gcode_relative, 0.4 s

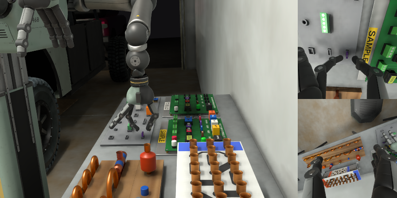R 404 -359 374, 0 0 -100, 0 100 0, 126, tips 0 -75 145, 23 74 147, 0 74 147, -23 74 147. L 491 -17 51, 0 0 -100, 96 27 0, 22, tips 0 21 145, 23 -103 129, 0 -19 146, -23 -102 129. Base. Camera 928 -999 448, -37 89 -27, 93 37 -6

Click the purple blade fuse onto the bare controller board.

T2 G91 G1 X-0.1 Y-0.1 Z-15.6 A-0.3 B-0.3 C-0.5 S6.2
T2 M100 (thumb) 0.0 -6.3 0.0
T2 M100 (middle) 0.0 4.2 0.0
